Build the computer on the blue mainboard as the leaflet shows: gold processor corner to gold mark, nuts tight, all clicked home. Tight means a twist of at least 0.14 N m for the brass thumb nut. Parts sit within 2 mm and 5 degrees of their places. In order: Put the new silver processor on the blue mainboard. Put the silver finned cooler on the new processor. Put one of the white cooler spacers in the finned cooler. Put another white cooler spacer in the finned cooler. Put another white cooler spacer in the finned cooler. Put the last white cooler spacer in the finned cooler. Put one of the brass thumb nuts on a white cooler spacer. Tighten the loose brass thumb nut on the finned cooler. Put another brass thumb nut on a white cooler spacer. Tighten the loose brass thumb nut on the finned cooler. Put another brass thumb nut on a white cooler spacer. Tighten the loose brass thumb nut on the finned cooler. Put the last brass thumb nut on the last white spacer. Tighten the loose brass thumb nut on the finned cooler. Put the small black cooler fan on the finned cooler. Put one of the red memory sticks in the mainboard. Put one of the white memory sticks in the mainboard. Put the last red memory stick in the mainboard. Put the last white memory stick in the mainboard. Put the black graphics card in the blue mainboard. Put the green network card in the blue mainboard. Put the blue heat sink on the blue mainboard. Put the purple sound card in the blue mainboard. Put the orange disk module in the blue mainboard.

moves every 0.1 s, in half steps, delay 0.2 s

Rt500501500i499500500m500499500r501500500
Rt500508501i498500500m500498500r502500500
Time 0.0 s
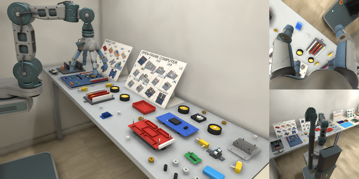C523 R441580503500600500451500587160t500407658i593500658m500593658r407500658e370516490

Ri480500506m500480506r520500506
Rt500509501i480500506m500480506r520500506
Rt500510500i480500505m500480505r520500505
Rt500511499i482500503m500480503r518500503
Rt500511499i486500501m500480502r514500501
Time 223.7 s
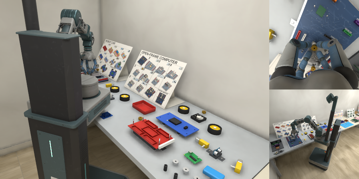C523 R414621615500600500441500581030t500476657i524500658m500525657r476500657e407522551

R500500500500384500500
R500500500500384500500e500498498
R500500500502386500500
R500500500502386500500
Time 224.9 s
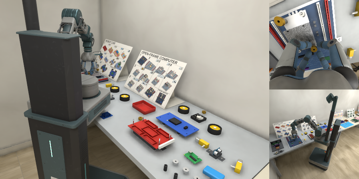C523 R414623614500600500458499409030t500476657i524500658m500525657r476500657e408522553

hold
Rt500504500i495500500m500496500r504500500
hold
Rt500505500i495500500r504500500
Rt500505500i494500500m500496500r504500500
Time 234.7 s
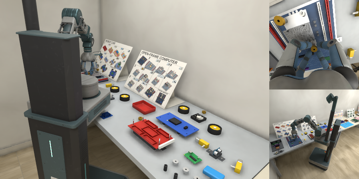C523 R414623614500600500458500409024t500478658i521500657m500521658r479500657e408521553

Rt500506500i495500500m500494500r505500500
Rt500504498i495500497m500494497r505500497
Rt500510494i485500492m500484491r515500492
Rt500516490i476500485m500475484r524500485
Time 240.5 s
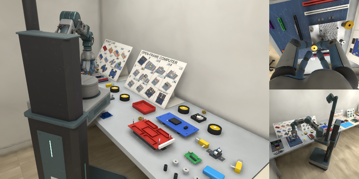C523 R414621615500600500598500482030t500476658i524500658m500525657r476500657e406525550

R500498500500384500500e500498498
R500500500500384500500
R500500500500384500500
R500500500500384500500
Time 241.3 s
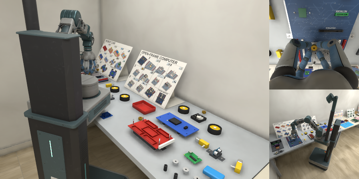C523 R414621614499600500491500600030t500476658i524500658m500525657r476500657e407523551

R500500500500384498500e498498502
R500498500500384500500
R502500500500384500500
R502500500500384500500e500500500
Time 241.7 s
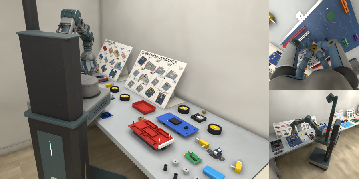C523 R414621614500600500418500558030t500476658i524500658m500525657r476500657e407522551

R500500500500384500500
R498500500500386500500
R500500500500386500500
R500500500502384500500e500498498
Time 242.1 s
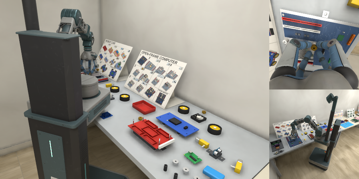C523 R414621614500600500401500486030t500476658i524500658m500525657r476500657e407522551

R500502498502394500500
R500508500500414500500
R502512502500442500500
R502510500500474500500
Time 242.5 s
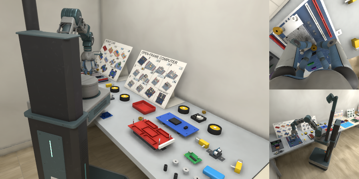C523 R414622614500600500447500415030t500476658i524500658m500525657r476500657e407521552

R500504498
R500502500500500500500
Rt500498500
hold
hold
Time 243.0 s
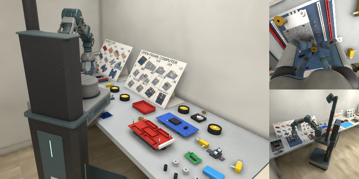C523 R414623614500600500458500409029t500477657i524500658m500525657r476500657e408521553

Rt500498501
Rt500497501
R502502500
hold
Rt500497502
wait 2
Rt500503501i494500500m500496501r504500501
Rt500504500m500496500
Rt500505500i494500499m500495500r504500500
Rt500505500i494500500m500494500r506500500
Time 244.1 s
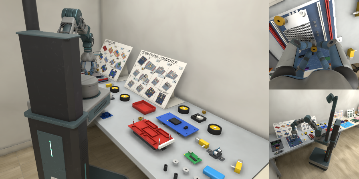C523 R414623614500600500458500409026t500478658i522500658m500523658r477500657e408521553

Rt500505500i494500500r501500500
Rt500501500i499500500m500499500r501500500
Rt500507496i489500494m500490494r511500494
Rt500513492i480500488m500480488r521500488
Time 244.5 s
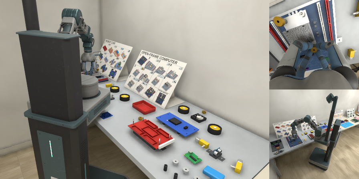C523 R414624614500600500458500409019t500482658i518500659m500520659r480500659e408521553

hold
Ri482500489m500482490
R498498500500516500500r519500490
R498498500500542500500
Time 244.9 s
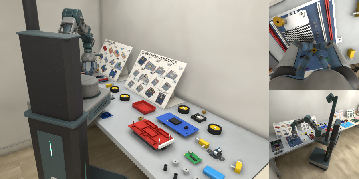C523 R414624614500600500458500409016t500483657i516500657m500518657r481500657e408522553

R498498500500572500500i482500490
R500498500500598500500t500513493i480500488m500480488r522500488e497504494
R500498500500612500500t500514492i477500486m500477486r524500486
R498498502500616500500t500516491i475500484m500475484r526500484
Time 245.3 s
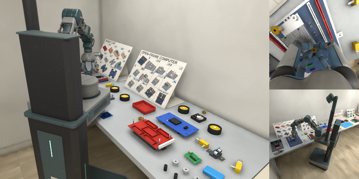C523 R414624614500600500433500426016t500483657i517500657m500518657r481500657e408522553

R498498502500616500500m500475485
R500498502500616500500e497506496
R500498502500616500500
R500498502500616500500
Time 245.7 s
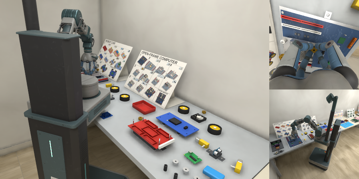C523 R414624614500600500401500512015t500484656i516500657m500518657r482500657e407523552

R501498504500616500500e497506496
R502498502500616500500
R502498502500616500500
R502498502500616500500
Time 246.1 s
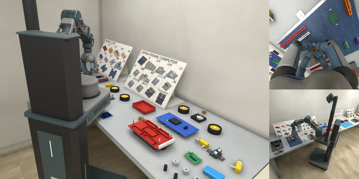C523 R414624614500600500445500583015t500484656i516500657m500518657r482500657e407524552

R502498502500616500500e500504498
R502498502500616500500
R504498501500616500500
R504498499500616500500e499504496
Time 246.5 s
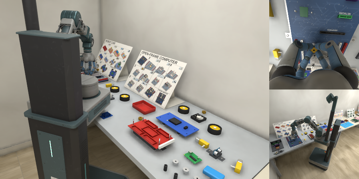C523 R413624614500600500527500596015t500484656i516500657m500518657r482500657e406525552

R504498499500616500500
R504498499500616500500
R504498499500616500500
R504498497500616500500e499506494
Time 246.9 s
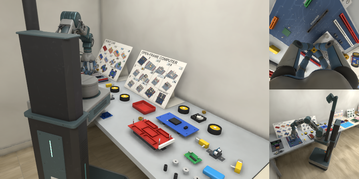C523 R414624615500600500591500542015t500484656i516500657m500518657r482500657e406525552

R502498498500618500500
R502498498500618500500
R502498498500616500500
R502498498500616500500
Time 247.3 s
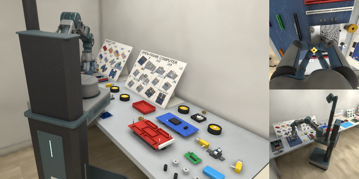C523 R414624615500600500591500458014t500484656i516500656m500517656r482500656e406526551

R502498498500606500500e499504494
R500498498500588500500
R500498498500560500500
R500498500500528500500
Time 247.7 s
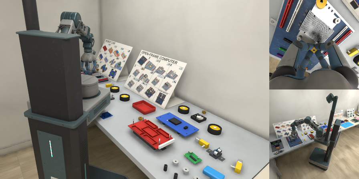C523 R414624615499600500533500406014t500484656i516500656m500517656r482500656e406526550

hold
hold
hold
hold
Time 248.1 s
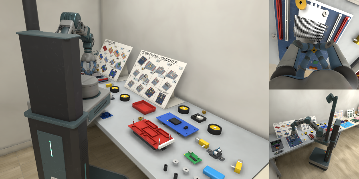C523 R414624615500600500515500401014t500484656i516500656m500517656r482500656e406526551

R500496498
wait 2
R498496500t500508497i487500494m500487494r513500494
R498498502500500500500t500501500i499500500m500501500r499500500
Rt500498500i502500500m500502500r498500500
R498496500t500496500i504500500m500504500r496500500
R500486500t500495499i504500499r496500499
R502472500m500502499r497500500
